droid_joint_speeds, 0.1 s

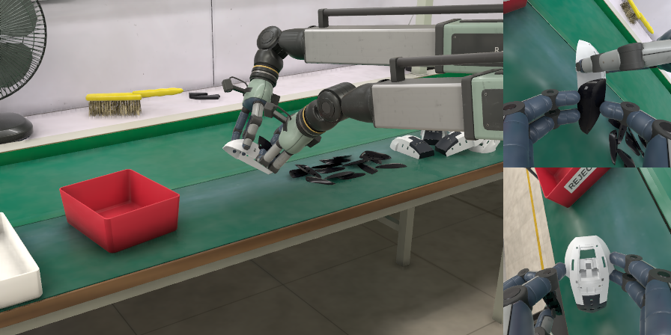R joints 26 85 268 38 -93 40, 705 -321 863, 16 60 -78, 44 -75 -49, 50, tips 0 -34 145, 12 35 146, -12 33 146. L joints -37 79 149 5 -25 123, 646 -293 865, 62 -52 -59, -21 -83 51, 21, tips 0 23 129, 12 -16 131, -12 -15 131. Torso joints 610. Camera 409 918 1306, 20 -91 -36, -98 -22 -1

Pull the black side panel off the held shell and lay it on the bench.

[0.00, 0.00, -0.001, 0.00, 0.00, 0.00, 0.72, 0.000, 0.000, 0.000, 0.000, 0.000, 0.000, 0.000, 0.000, 0.000, -0.03, 0.07, -0.073, -0.16, -0.19, 0.20, 0.95, 0.000, 0.000, 0.000, 0.000, 0.000, 0.000, 0.000, 0.000, 0.000, 0.000]
